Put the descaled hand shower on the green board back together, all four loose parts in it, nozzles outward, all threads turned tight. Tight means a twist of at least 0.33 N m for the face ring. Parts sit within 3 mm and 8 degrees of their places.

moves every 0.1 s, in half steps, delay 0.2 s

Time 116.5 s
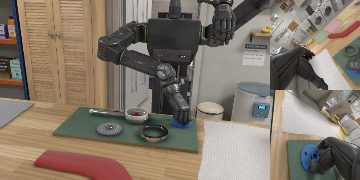C519 R546607464500600500550500414012t514521591i515555592m505537562r492533556l483533550e471547523 L569528462500600500516500599081t513510603i518411604m503410605r489410602l476412586e636489528

Rt500507497i501492496r500500497
hold
Rt501508498i502491497m500500497r500500497l500500498
hold
Rm500500497r500500498l501500498
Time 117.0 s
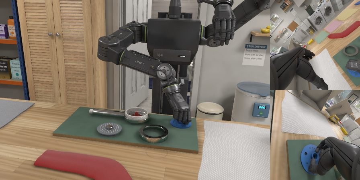C519 R546607464500600500550500413011t514523590i515554591m505537559r492533553l482533548e471547523 L569528462500600500516500599081t513510603i518411604m503410605r489410602l476412586e636489528

R499500503t501508497i501491496m500500497r500500498l500501498
R499498503
R499486503m500500498r500500498l500500498
R497470504e496482500
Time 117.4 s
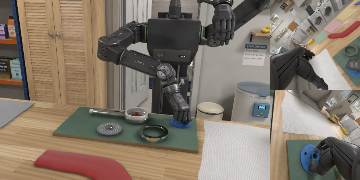C519 R546607464500600500550500414010t515523591i515554592m505537555r492533550l482534545e471547523 L569528462500600500516500599081t513510603i518411604m503410605r489410602l476412586e636489528

R493444504500506500500m500501498r499501498l500501498e489468501
R480428506500514500500e483454502
R451438510500536500500
R421456517500558500500
